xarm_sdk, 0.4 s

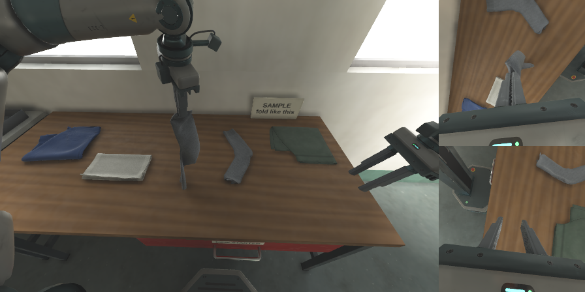R 419 -417 1020, 0 42 -91, 100 0 0, 46. L 545 129 1167, 21 14 -97, -81 -53 -25, 3. Base. Head 2 46. Camera 134 1 1450, 69 3 -72, 4 -100 0
right.set_servo_cartesian([419.3, -416.7, 1020.4, -179.9, -24.9, 89.7])
right.set_gripper_position(307)
left.set_servo_cartesian([545.0, 128.6, 1166.7, -165.5, -0.1, -56.7])
left.set_gripper_position(17)
base.move(0.0, 0.0, 0.0)
head.move(2.0, 46.0)

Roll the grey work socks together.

right.set_servo_cartesian([419.8, -416.8, 1020.2, -179.9, -24.9, 89.7])
left.set_servo_cartesian([607.0, 123.7, 1204.5, -162.6, -0.1, -72.3])
left.set_gripper_position(0)
base.move(0.0, 0.2, 0.0)
head.move(2.2, 46.0)
